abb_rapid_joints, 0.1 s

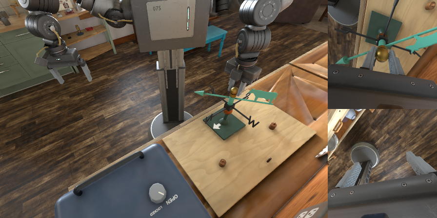R joints -20 129 20 128 -62 25 148, 379 -429 303, 0 0 -100, 0 -100 0, 110. L joints 122 30 -123 121 -63 16 -59, 459 227 233, 0 0 -100, 82 57 0, 31. Torso joints 840. Camera 936 -57 679, -67 -2 -74, 5 100 -7
T_ROB_R: MoveAbsJ [-19.9,128.9,19.8,128.4,-62.3,24.7,148.2], vmax, fine, tool0;
T_ROB_R: g_MoveTo 110.0;
T_ROB_L: MoveAbsJ [121.8,30.1,-123.0,120.8,-62.8,15.7,-59.1], vmax, fine, tool0;
T_ROB_L: g_MoveTo 30.6;
Set_torso [840.3];

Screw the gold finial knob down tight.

T_ROB_R: MoveAbsJ [-19.9,128.8,19.7,128.2,-62.3,24.7,148.1], vmax, fine, tool0;
T_ROB_L: MoveAbsJ [122.7,29.3,-124.8,120.4,-61.2,16.1,-90.5], vmax, fine, tool0;
T_ROB_L: g_MoveTo 24.6;
